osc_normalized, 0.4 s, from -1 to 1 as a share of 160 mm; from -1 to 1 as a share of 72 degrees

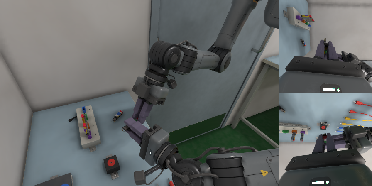R 609 -80 177, 46 16 -87, -32 95 0, 13. L 646 -67 174, 32 -95 0, -16 -6 98, 15. Base. Camera 767 232 547, -36 -71 -61, -90 44 2

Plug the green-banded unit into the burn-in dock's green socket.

[0.000, 0.000, 0.000, 0.002, 0.000, 0.000, 0.42, 0.000, -0.002, -0.002, 0.003, 0.002, 0.000, 0.80, 0.000, 0.000, 0.000]
